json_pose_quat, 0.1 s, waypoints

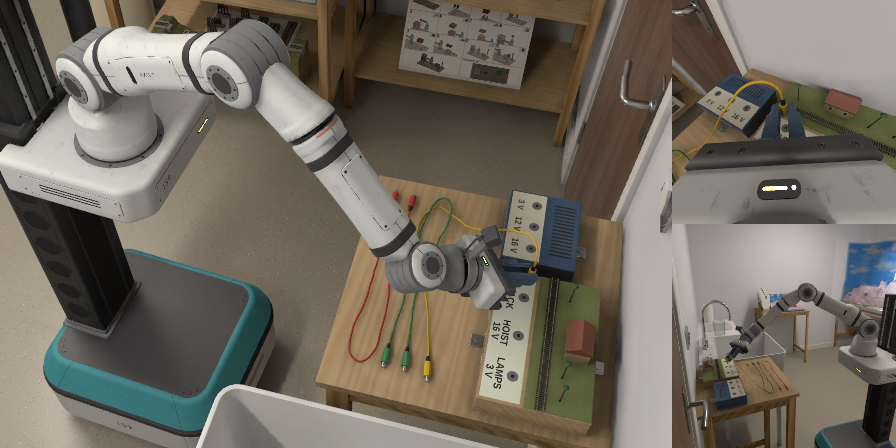R 836 -79 122, 70 54 -47, 61 -79 0, 10. Base. Camera 791 -867 1175, -20 58 -79, 94 33 0
{"arm": {"position": [0.836, -0.079, 0.122], "rotation": [0.165, -0.812, -0.275, -0.488], "gripper": 0.010}, "base": [0.000, 0.000, 0.000]}

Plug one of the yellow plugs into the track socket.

{"arm": {"position": [0.837, -0.078, 0.116], "rotation": [0.166, -0.812, -0.273, -0.489], "gripper": 0.000}}
